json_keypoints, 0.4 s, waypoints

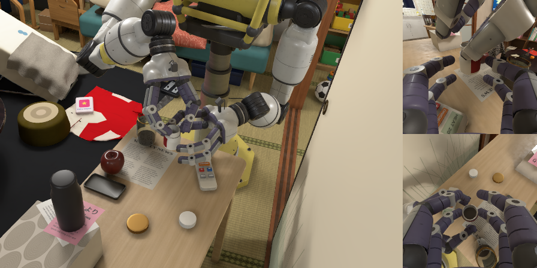R 721 136 186, 46 47 -76, 72 -69 1, 35, tips 29 -30 235, 29 31 235, -29 33 235, -29 -33 235. L 698 133 96, 82 -54 -17, -55 -84 0, 80, tips 29 53 234, 29 -53 235, -29 -53 235, -29 53 235. Camera 1573 559 986, -71 -27 -65, -43 90 9
{"right": {"points": [666.1, 80.3, 276.4, 700.8, 155.4, 185.2, 740.9, 117.2, 185.8], "thumb": [29.5, -30.4, 234.5], "index": [29.5, 30.6, 234.6], "middle": [-29.5, 33.3, 235.2], "ring": [-29.5, -33.4, 235.2]}, "left": {"points": [598.9, 197.5, 117.0, 670.4, 91.0, 96.4, 725.2, 174.6, 96.5], "thumb": [29.5, 52.7, 234.5], "index": [29.5, -52.8, 234.5], "middle": [-29.5, -52.9, 234.9], "ring": [-29.5, 52.8, 234.5]}}

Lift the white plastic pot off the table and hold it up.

{"right": {"points": [668.3, 81.2, 277.1, 701.1, 156.2, 185.0, 741.6, 117.6, 185.0], "thumb": [29.5, -30.1, 235.0], "index": [29.5, 30.8, 234.4], "middle": [-29.5, 16.3, 229.2], "ring": [-29.5, -15.4, 229.2]}, "left": {"points": [600.1, 196.2, 117.1, 672.1, 90.0, 96.2, 726.5, 173.8, 96.6], "thumb": [29.5, 52.3, 233.7], "index": [29.5, -53.3, 234.9], "middle": [-29.5, -53.1, 234.9], "ring": [-29.5, 53.2, 234.9]}}
